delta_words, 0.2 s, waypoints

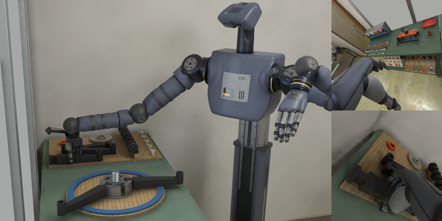R -440 762 1873, 0 100 0, -16 0 99, 48, tips 15 15 124, 21 78 125, 4 78 126, -13 78 122, -28 81 109. L 381 412 1251, 0 100 0, 57 0 82, 96, tips 15 12 123, 21 -106 124, 4 -106 125, -13 -107 122, -28 -104 102. Base. Camera 796, 0 27 96, 100 -2 0

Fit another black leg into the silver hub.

R right 0 close 18t500516500i501491501m499491501r499490501l502502501 L right 0t500500500 B500500500
